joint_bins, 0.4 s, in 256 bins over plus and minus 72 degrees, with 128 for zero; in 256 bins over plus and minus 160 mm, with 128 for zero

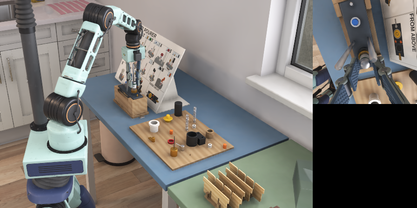R joints -48 33 14 85 -9 62 -50, 322 466 151, 0 1 -100, 91 41 1, 27. Torso joints 409. Base. Camera 188 -1323 1001, 12 87 -48, 99 -13 1

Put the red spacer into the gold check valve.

128 127 128 127 128 130 128 49 128 128 128 128
